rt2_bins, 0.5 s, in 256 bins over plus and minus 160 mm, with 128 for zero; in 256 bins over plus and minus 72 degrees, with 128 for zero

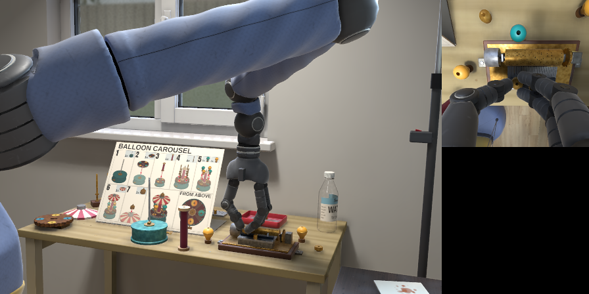R 759 -315 71, 1 1 -100, 4 -100 -1, 6, tips 0 -15 176, 15 13 178, -15 13 178. Camera -419 -803 446, 89 43 -14, 43 -90 2

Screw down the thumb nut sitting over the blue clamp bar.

0 130 127 128 129 129 44 255 128 128 128 128 128 128 128 128 128
